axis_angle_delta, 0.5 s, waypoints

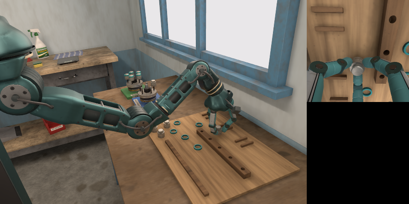R 661 26 38, 0 0 -100, -91 42 0, 22, tips 0 -21 152, 16 9 152, -16 9 152. Base. Camera 286 -580 498, 20 88 -43, 96 -27 -10

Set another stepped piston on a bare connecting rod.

position: -7.7 15.3 6.2; rotation: 0.00 0.04 1.00 9.2; gripper: 0.8; thumb: 0.0 1.2 -0.5; index: -1.6 -0.9 -0.9; middle: 1.6 -1.0 -0.9
base: 0.0 0.0 0.0
